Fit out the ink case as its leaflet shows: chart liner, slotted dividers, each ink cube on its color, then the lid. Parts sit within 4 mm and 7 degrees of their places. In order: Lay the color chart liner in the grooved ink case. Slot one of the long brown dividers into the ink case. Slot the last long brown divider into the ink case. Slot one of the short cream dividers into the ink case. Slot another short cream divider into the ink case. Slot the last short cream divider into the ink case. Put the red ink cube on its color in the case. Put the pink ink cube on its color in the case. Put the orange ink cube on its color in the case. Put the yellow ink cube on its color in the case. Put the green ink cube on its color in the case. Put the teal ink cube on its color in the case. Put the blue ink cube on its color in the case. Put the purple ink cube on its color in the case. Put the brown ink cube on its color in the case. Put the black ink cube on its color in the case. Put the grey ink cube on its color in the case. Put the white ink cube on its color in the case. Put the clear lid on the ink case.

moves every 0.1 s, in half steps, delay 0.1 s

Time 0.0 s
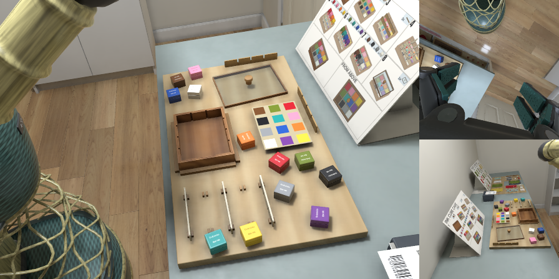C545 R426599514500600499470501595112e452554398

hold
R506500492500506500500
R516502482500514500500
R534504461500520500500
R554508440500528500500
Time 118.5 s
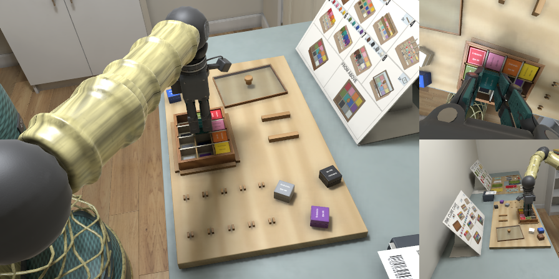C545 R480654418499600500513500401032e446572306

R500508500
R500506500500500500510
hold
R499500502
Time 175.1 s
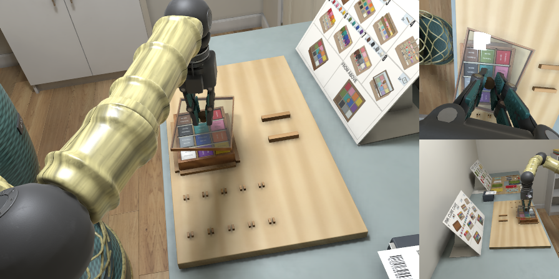C545 R482648415500600500600500497018e448584300

R497508497500480500500
R498504500
hold
hold
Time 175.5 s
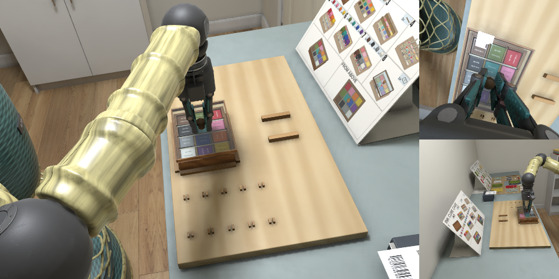C545 R481650413500600500599500514018e448586298

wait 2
R500500500
R500504500
R498506500498500500500
R498508500
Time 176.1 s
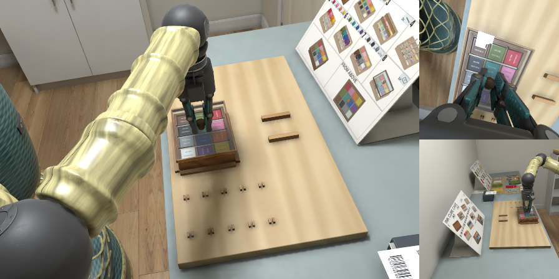C545 R481651413500600500599500514018e448586298

R499508502
R499508502
R500508500
R500510500
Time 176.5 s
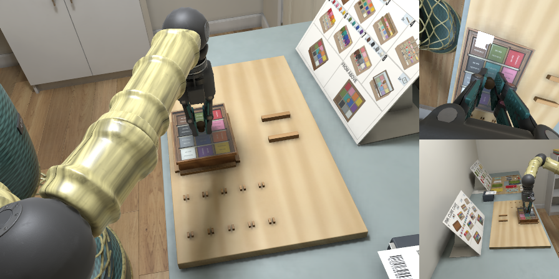C545 R481653414500600499599500514018e449586299

R500508500
R500504500
hold
hold
R500500500
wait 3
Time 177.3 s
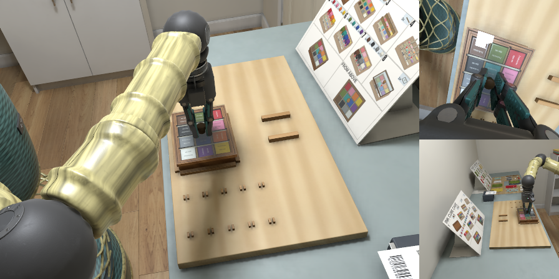C545 R481654414500600499599500514018e449586299

R500500500500500500518
hold
hold
hold
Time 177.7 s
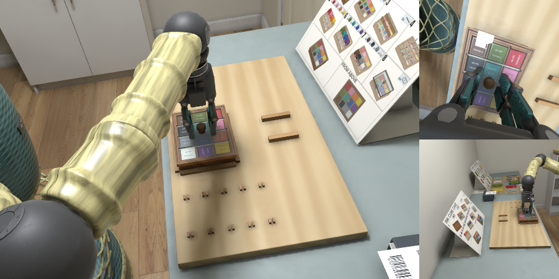C545 R481654413500600499599501514036e449587299

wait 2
R499496502
R499490502
R498480500
R498468499500500500524
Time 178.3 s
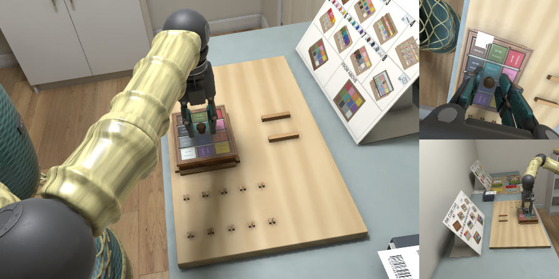C545 R481652414500600499599500514036e448586299

R495442495
R489418490
R477406481
R468408470
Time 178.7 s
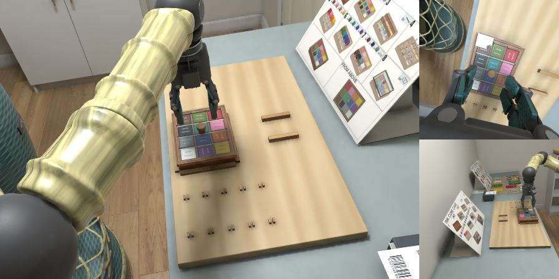C545 R479638412500600499599500514060e445582297

R465424463
R462442462e469498466
R470466470e480506474
R481482482
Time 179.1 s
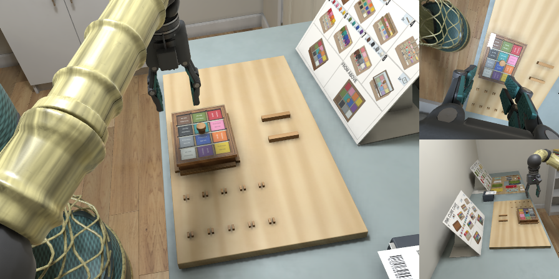C545 R471623404500600499599500514060e438579291

R490494492
hold
hold
hold
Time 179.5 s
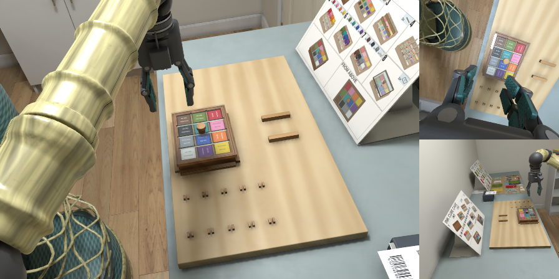C545 R469622402500600499599500514060e436579288

hold
hold
hold
hold
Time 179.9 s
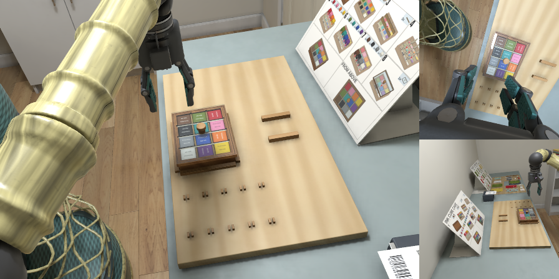C545 R470622402500600499599500514060e436579288

hold
hold
hold
hold
